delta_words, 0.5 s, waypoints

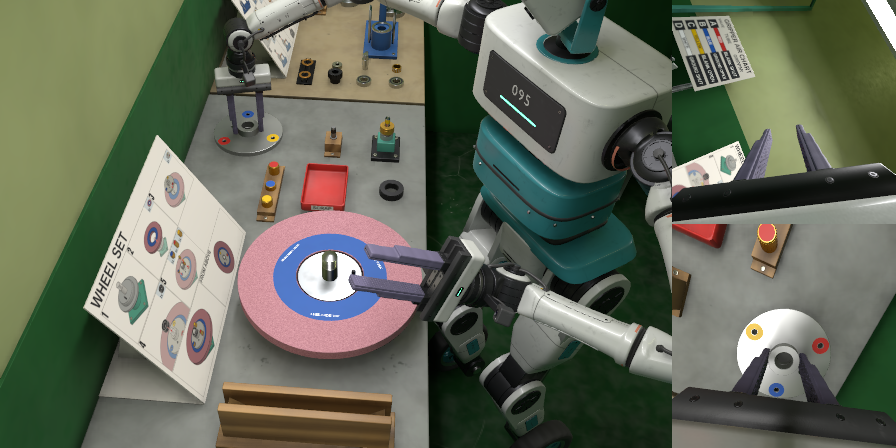R -217 1075 1395, 0 100 0, -99 0 -17, 53. L 47 740 638, -88 -43 -20, 38 -89 24, 45. Base. Camera 1102, 0 71 70, 100 -1 0

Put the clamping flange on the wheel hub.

R right 3 up 26 near 6 cw 2 close 10 L right 0 B500500500
